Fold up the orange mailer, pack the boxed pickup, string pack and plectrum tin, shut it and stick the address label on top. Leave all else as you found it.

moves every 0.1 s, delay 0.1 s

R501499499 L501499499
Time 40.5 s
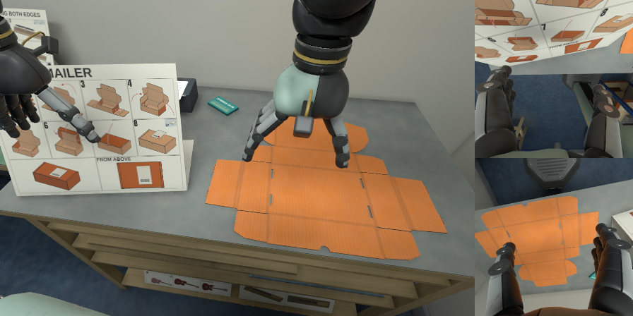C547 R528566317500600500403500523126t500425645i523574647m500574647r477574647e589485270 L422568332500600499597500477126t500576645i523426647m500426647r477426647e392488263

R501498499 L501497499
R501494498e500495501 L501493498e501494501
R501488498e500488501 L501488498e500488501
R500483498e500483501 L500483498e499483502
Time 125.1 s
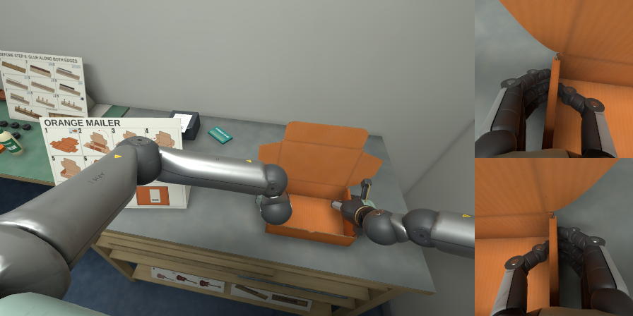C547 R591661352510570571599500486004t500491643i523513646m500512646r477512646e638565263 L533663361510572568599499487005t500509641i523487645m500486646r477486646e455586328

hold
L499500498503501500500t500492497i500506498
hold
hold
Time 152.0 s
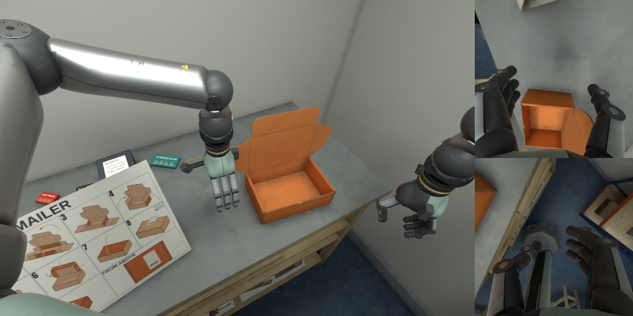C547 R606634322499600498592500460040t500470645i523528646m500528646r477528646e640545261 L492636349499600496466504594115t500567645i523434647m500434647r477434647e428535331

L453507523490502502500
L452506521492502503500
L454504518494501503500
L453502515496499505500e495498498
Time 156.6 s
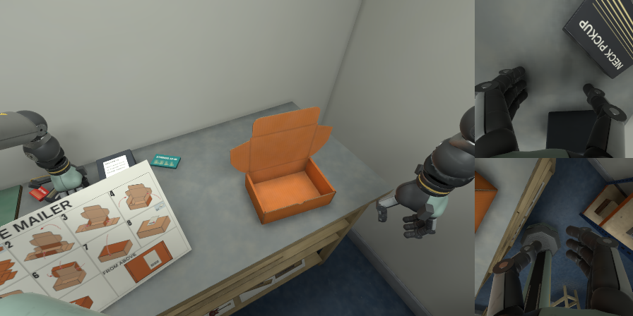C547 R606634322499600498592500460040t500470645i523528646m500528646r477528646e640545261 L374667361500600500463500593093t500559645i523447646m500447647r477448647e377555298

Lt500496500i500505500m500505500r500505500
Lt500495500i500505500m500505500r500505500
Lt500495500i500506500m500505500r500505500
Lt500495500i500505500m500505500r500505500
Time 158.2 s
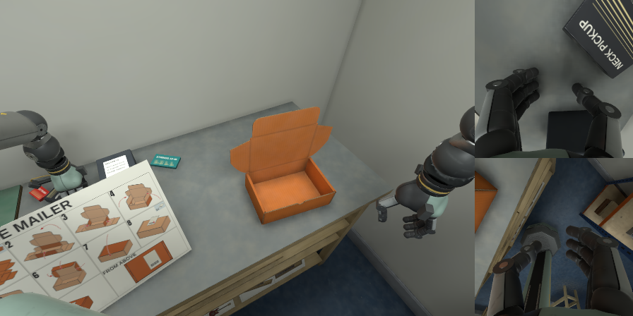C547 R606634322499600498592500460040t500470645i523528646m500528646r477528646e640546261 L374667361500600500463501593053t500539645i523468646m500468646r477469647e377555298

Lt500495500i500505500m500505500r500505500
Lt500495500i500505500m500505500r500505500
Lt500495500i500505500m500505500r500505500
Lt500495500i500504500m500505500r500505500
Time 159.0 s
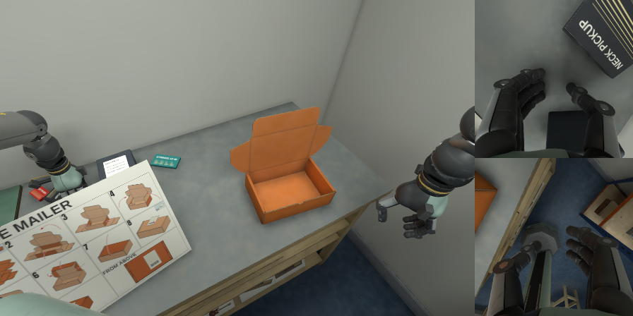C547 R606634322499600498592500460040t500470645i523528646m500528646r477528646e640545261 L374667361500600500463500593032t500529645i523478646m500479646r477480647e377555298

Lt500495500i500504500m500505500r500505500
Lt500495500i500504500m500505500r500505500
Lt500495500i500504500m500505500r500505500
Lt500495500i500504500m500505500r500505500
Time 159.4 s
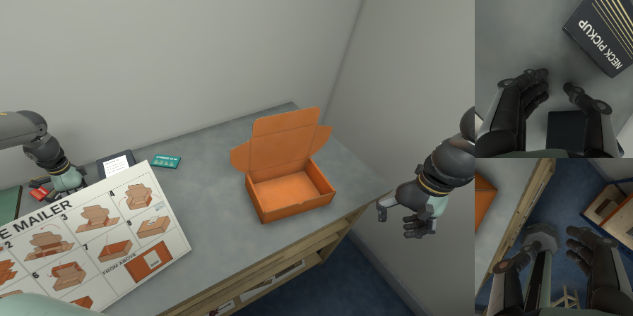C547 R606634322499600498592500460040t500470645i523528646m500528646r477528646e640545261 L374667361500600500463500593022t500524645i523483646m500484646r477486647e377555297

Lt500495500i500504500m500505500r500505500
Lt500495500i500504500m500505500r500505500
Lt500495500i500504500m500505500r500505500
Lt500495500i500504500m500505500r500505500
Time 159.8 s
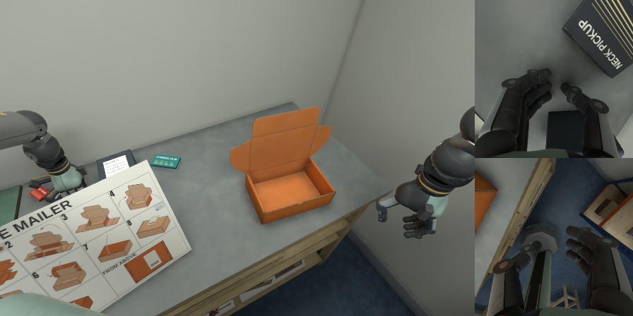C547 R606634322499600498592500460040t500470645i523528646m500528646r477528646e640545261 L374667361500600500463500593012t500520645i523487646m500490647r477491647e377555297

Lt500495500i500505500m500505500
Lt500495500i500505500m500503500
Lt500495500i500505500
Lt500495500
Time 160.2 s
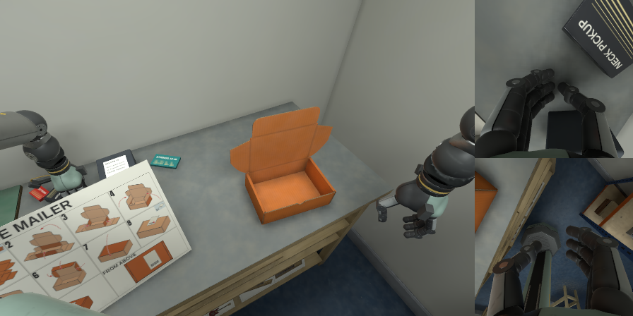C547 R606634322499600498592500460040t500470645i523528646m500528646r477528646e640546261 L374667361500600500463500593002t500515645i523492647m500495647r477496647e377555297

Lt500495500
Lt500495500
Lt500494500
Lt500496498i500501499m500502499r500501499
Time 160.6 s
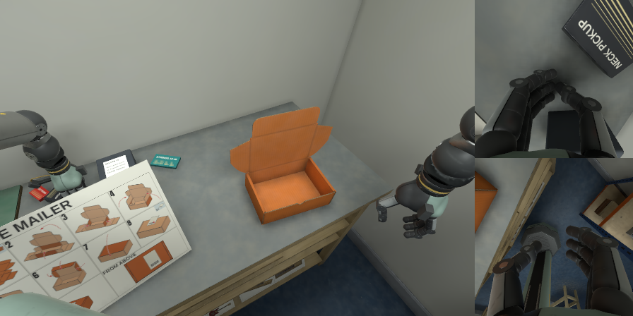C547 R606634322499600498592500460040t500470645i523528646m500528646r477528646e640546261 L374667361500600500463500593000t500511645i523496646m500495647r477496647e377555297

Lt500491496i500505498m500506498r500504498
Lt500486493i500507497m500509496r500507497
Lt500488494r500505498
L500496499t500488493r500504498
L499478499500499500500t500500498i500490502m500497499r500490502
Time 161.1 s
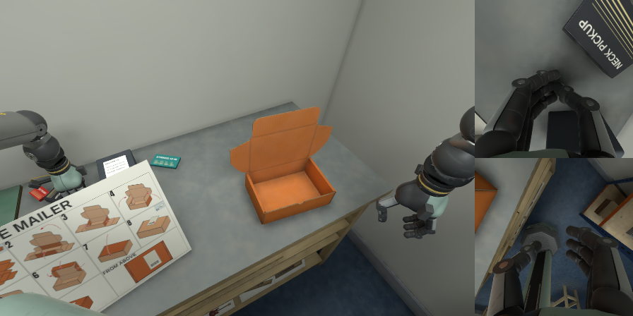C547 R606634322499600498592500460040t500470645i523528646m500528646r477528646e640546261 L374667361500600500463500593000t500507644i523501644m500495647r477501644e377555298

L497461500501497500500t500524502i500469504m500477501r500471504
L490464501500488500500t500538502i500457503m500465500r500458503
L482476504500478500500i500466501
L477484507500471500500t500526500i500479500m500480499
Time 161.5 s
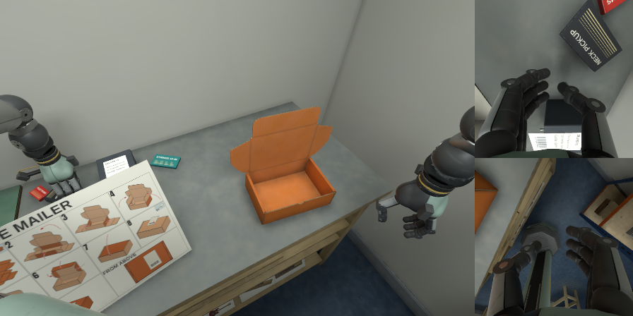C547 R606634322499600498592500461040t500470645i523528646m500528646r477528646e640546261 L371655362500600500456500590027t500522645i523478648m500477648r477479648e375552294

L475489508499469500500t500514499i500488499m500489499r500487499
L474490508499468500500
L475489507500469500500
L475489506500469500500
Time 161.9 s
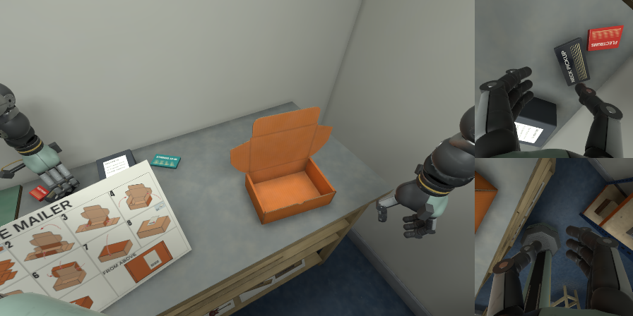C547 R606634322499600498592500460040t500470645i523528646m500528646r477528646e640545261 L360650365501600500420501560072t500546645i523455647m500456647r477456647e378552298

L477489505500471500500
L486493503500482501500
L496497500500494501500
hold
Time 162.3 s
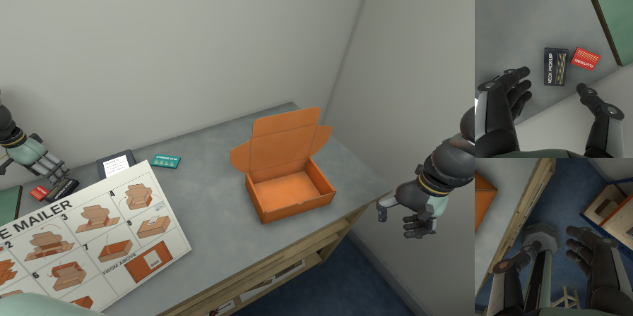C547 R606634322499600498592500460040t500470645i523528646m500528646r477528646e640545261 L351646368501600500403501525075t500547645i523454647m500455647r477454647e383553305

hold
hold
hold
hold
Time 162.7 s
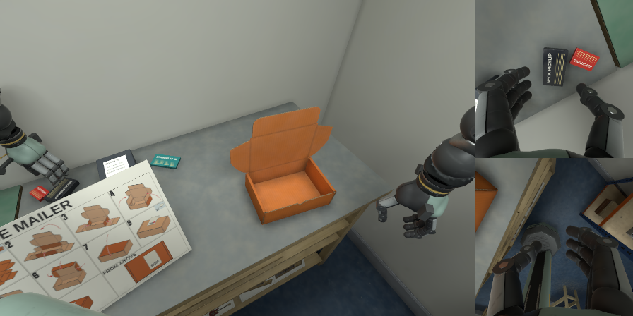C547 R606634322499600498592500460040t500470645i523528646m500528646r477528646e640545261 L350646368500600500403500524075t500547645i523454647m500455647r477454647e383553305

L502498498
hold
hold
hold
L501518499
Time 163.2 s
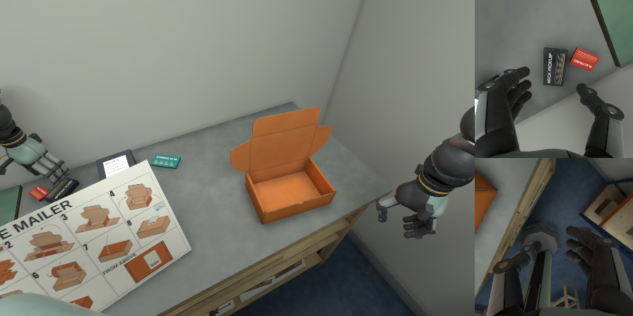C547 R606634322499600498592500460040t500470645i523528646m500528646r477528646e640545261 L351646368500600500403500524075t500547645i523454647m500455647r477454647e383553304

L501537500e512518511
L500541500e513520512
L500534500e513520510
L501524498e510518507
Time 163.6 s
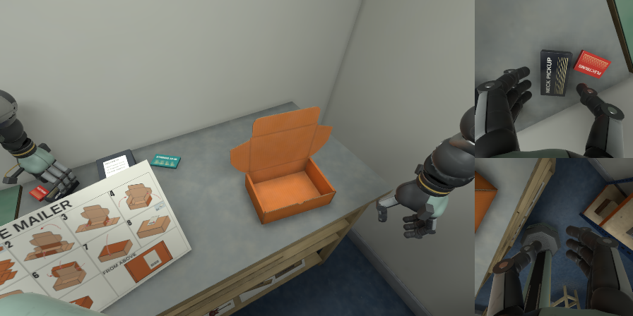C547 R606634322499600498592500460040t500470645i523528646m500528646r477528646e640545261 L350659368500600500403500524075t500547645i523454647m500455647r477454647e386559308

L501516498e508513505
L501507498e505508504
L501501498
hold
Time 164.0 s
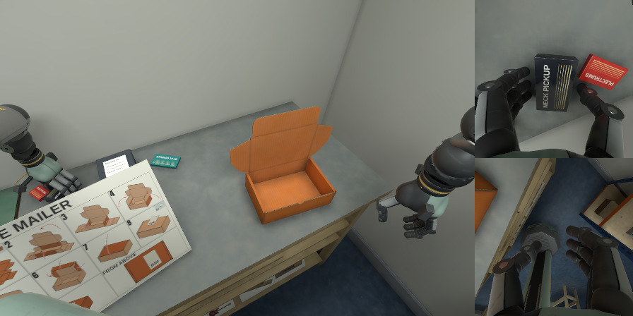C547 R606634322499600498592500460040t500470645i523528646m500528646r477528646e640545261 L350667368500600500403500524075t500547645i523454647m500455647r477454647e389564310

hold
Lt500497500i500503500m500503500r500503500
Lt500495500i500505500m500505500r500505500
hold
Lt500496500i500505500m500505500r500505500
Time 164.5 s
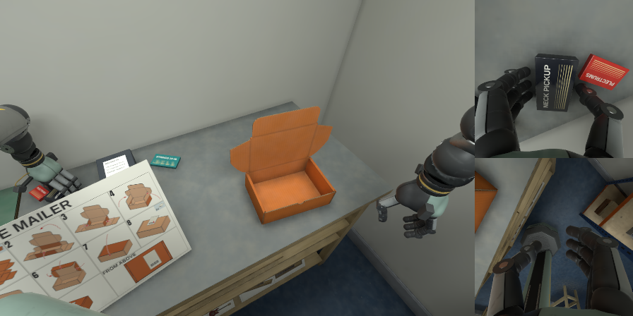C547 R606634322499600498592500460040t500470645i523528646m500528646r477528646e640545261 L350667368500600500403500524071t500545645i523456647m500456647r477457647e389565310

Lt500496500i500505500m500505500r500505500
Lt500496500i500505500m500505500r500505500
Lt500495500i500505500m500505500r500505500
Lt500495500i500505500m500505500r500505500
Lt500495500i500505500m500505500r500505500
Lt500495500i500505500m500505500r500505500
Lt500495500i500505500m500505500r500505500
Lt500495500i500505500m500505500r500501500
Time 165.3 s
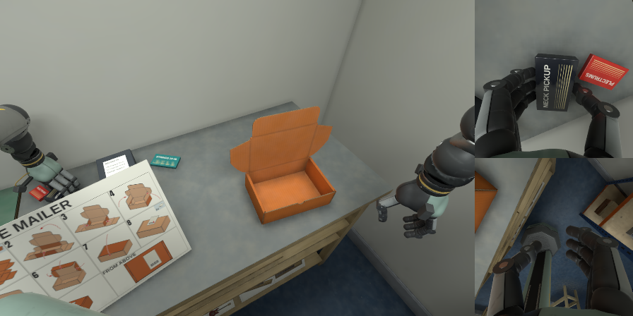C547 R606634322499600498592500460040t500470645i523528646m500528646r477528646e640545261 L350667368500600500403500524055t500537645i523465647m500465647r477466647e389565310

Lt500500499i500501500m500505500
Lt500494499i500502500m500502500r500503500
Lt500488498i500505499m500505499r500507499
Lt500483496i500508498m500508498r500509498
Lr500509498
Lt500484497i500509499m500509499r500510499
Lt500484497r500510499
Lm500509499
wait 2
L501485498
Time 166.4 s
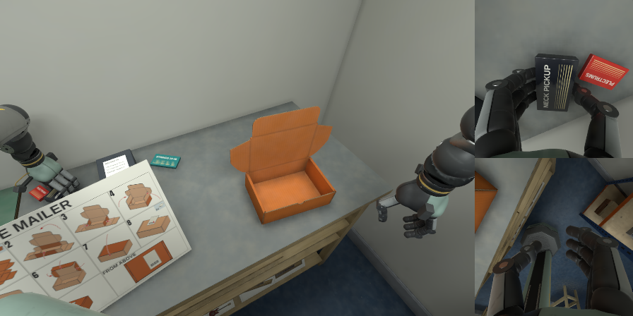C547 R606634322499600498592500460040t500470645i523528646m500528646r477528646e640545261 L350667368500600500403500524051t500535645i523467647m500467647r477467647e389565310

L502471498
L506461498
L515457497
L530461496499500499500
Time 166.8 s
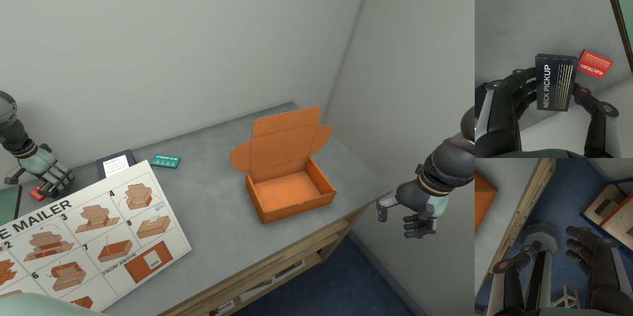C547 R606634322499600498592500460040t500470645i523528646m500528646r477528646e641545261 L352655368500600500403500524051t500536645i523467647m500467647r477467647e384558306

L542470496
L547475497498500499500
L547476497e498489496
L547476497499499498500e501485499
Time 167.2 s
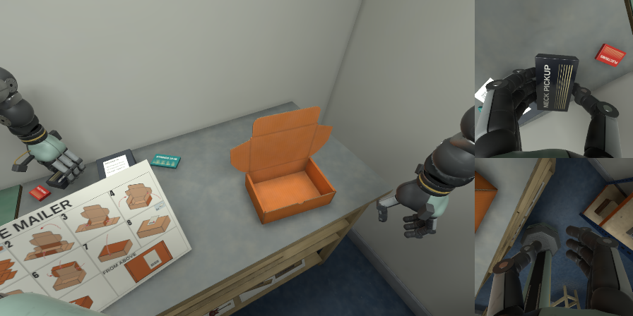C547 R606634322499600498592500460040t500470645i523528646m500528646r477528646e640545261 L370642367501600499403502524051t500536645i523467647m500467647r477467647e378551299

L548476497499498498500e503486503
L549476497499498499500e506487507
L549478498499498499500e508486509
L549479499499497499500e510485511
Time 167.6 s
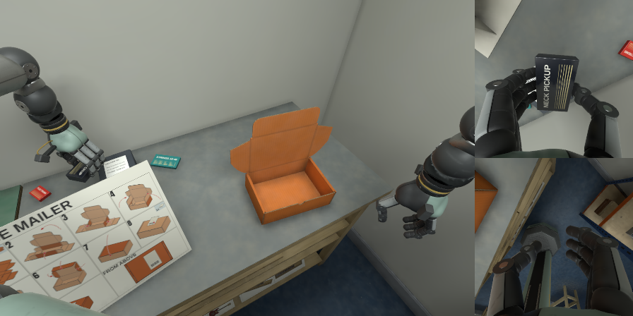C547 R606634322499600498592500460040t500470645i523528646m500528646r477528646e640546261 L391633367503600498402503522051t500536645i523467647m500467647r477467647e378545298

L549480499500497500500e512483512
L550481499500497500500e514483514
L550483499500496500500e516486516
L550485499501495500500e519483517
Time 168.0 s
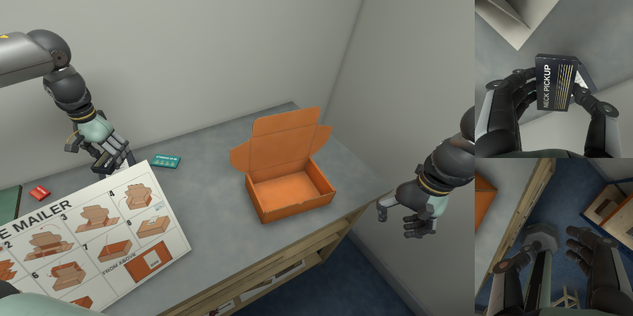C547 R606634322499600498592500460040t500470645i523528646m500528646r477528646e640546261 L413624367503600498401503517051t500536645i523467647m500467647r477467647e382538302

L552487499501494501500e521484518
L553490498502493501500e522489519
L553494497502493501500e524489519
L551497495503493500500e527485518
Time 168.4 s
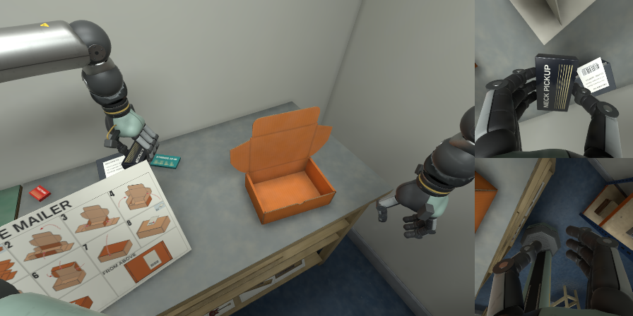C547 R606634322499600498592500460040t500470645i523528646m500528646r477528646e640545261 L436620367501600500400501507051t500536645i523467647m500467647r477467647e390532309

L551500492503492500500e527487517
L550503488504493500500e526494517
L550505485504494500500e527499518
L548507482503494499500e527500517
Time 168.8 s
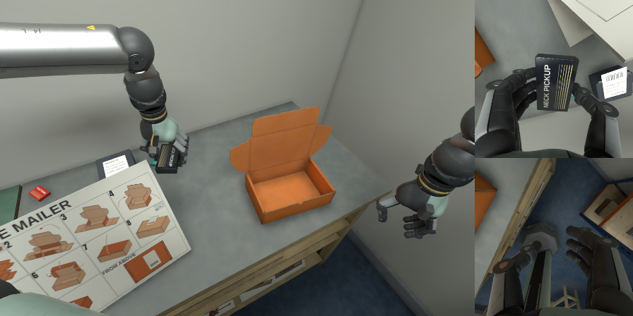C547 R606634322499600498592500460040t500470645i523528646m500528646r477528646e640545261 L459621363500600505400500496051t500536645i523467647m500467647r477467647e401527316

L547509480503495498500
L547509480503496498500
L547510480502496498500
L548511482502496498500e537503516
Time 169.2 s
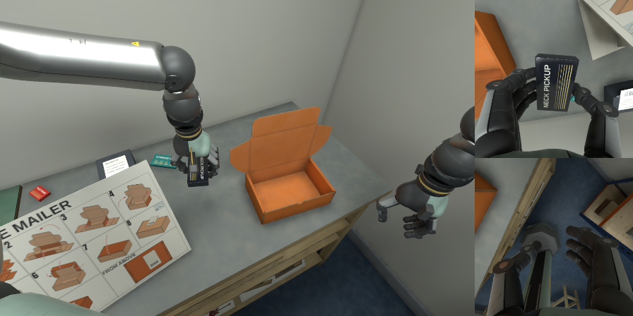C547 R606634322499600498592500460040t500470645i523528646m500528646r477528646e640545261 L480625355501600509401502489051t500536645i523467647m500467647r477467647e413527323

L548511484501497498500e541504515
L549511488500497498500e545507514
L549512492500496499500e547508512
L548512497499496499500
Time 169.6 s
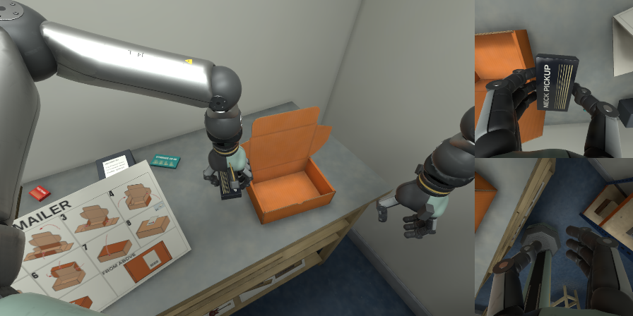C547 R606634322499600498592500460040t500470645i523528646m500528646r477528646e640545261 L502631349502599510402504483051t500536645i523467647m500467647r477467647e431529330

L550512501498496499500
L549511506498496499500
L549511510498496499500
L547510514497496500500
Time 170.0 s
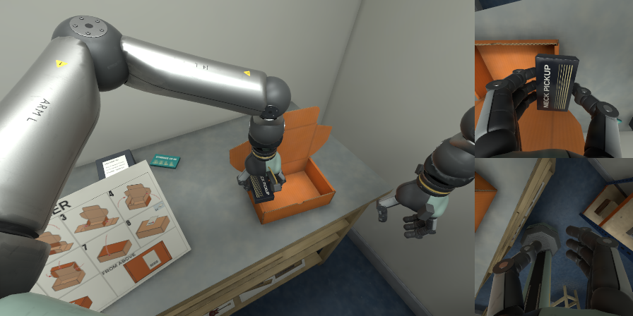C547 R606634322499600498592500460040t500470645i523528646m500528646r477528646e639545261 L524637351502600507403504477051t500536645i523467647m500467647r477467647e453535333

L545510517496496501500e559514490
L540509518496496501500e556514486
L536507519497496500500e556516481
L526504514498497500500e546513481
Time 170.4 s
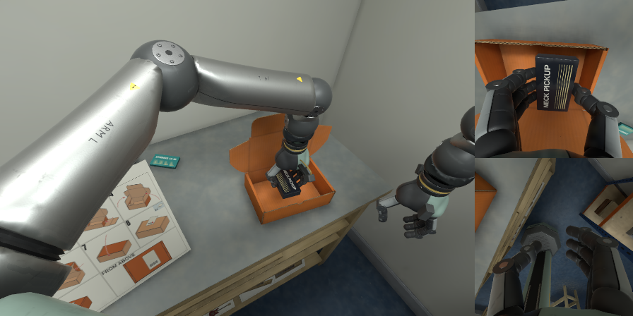C547 R606634322499600498592500460040t500470645i523528646m500528646r477528646e639545261 L543642359500600501404500470051t500536645i523467647m500467647r477467647e477541329

L511500506
L500499501501499499500
L497498500
hold
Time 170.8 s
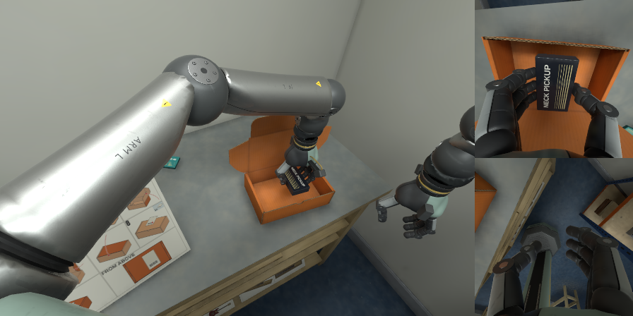C547 R605634322499600498592500460040t500470645i523528646m500528646r477528646e639545261 L548643362500600500405500468051t500536645i523467647m500467647r477467647e488544325

L499509500
L500529502
L500541503
L499542502
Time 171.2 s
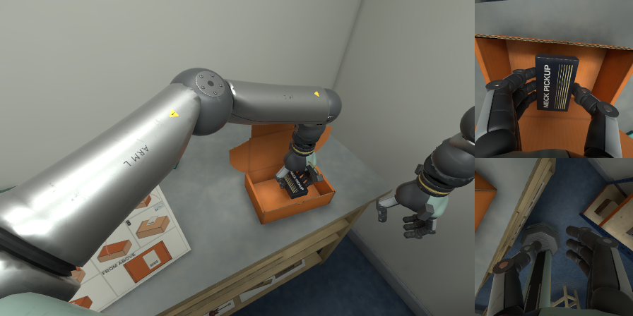C547 R606634322499600498592500460040t500470645i523528646m500528646r477528646e639545261 L549651363500600500405500468051t500536645i523467647m500467647r477467647e490549324

L499534500
L498524498
L498514498t500492499i500504499m500504499r500505499
Lt500499500i500501500m500501500r500501500
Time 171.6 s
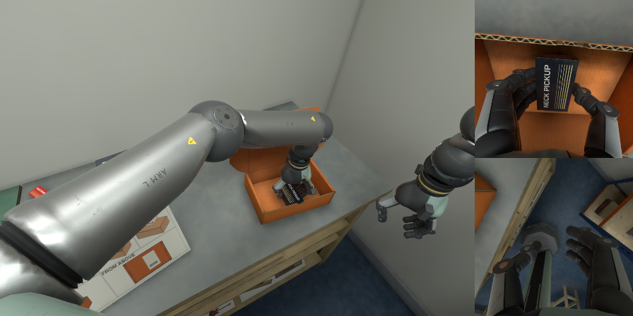C547 R606634322499600498592500461040t500470645i523528646m500528646r477528646e639545261 L549665363500600500405500468051t500536645i523467647m500467647r477467647e494560321

Lt500501500i500499500m500499500r500499500
L498498499i500499500m500499500r500499500
Lt500501500i500499500m500499500r500499500
Li500498500m500498500r500499500
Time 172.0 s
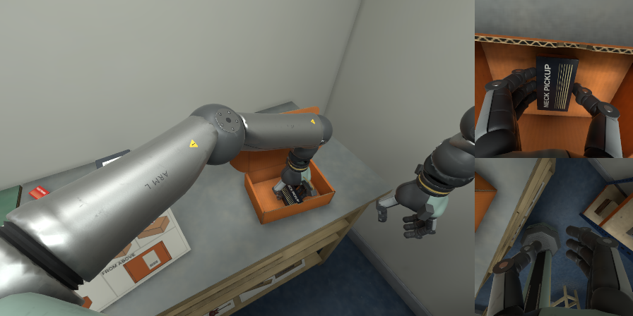C547 R606634322499600498592500460040t500470645i523528646m500528646r477528646e639545261 L549666363500600500405500468054t500538645i523465647m500465647r477466647e495562321

Lt500504500i500495500m500495500r500495500
Lt500508500i500493500m500493500r500492500
Lt500506500
Lt500503500
